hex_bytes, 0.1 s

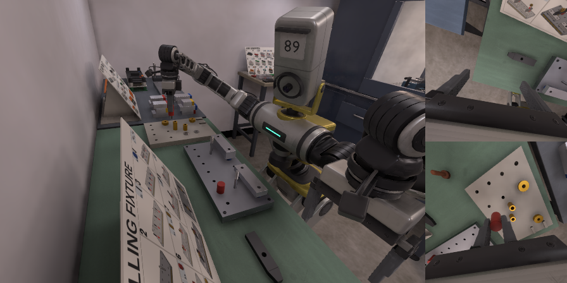R -155 320 822, 0 100 0, -5 0 100, 23. L 223 294 212, 0 100 0, -47 0 88, 110. Base. Camera 449, 3 50 87, 100 -6 0

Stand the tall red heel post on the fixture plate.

753711800800800800EB7800800800800800800000800800800
